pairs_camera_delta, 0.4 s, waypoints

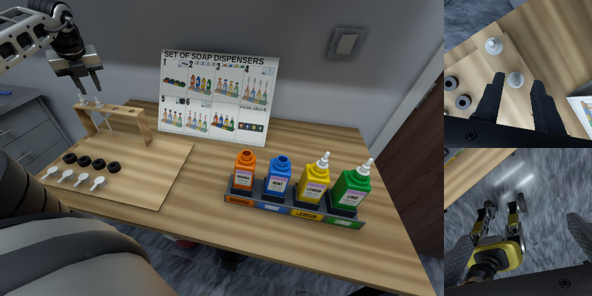R 331 16 20, 0 74 67, 80 40 -45, 110. L -407 -185 598, -18 51 84, 85 -35 39, 32. Base. Head 37 42. Camera 469, 0 -74 -67

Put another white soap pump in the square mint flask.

R: position x=+0 y=+0 z=+0 | L: position x=+1 y=+34 z=+31 rotation rx=+0.1 ry=+0.0 rz=+0.1 | base forward=+0 left=+0 turn_left=+0.0 | head pan=-0.1 tilt=-0.1
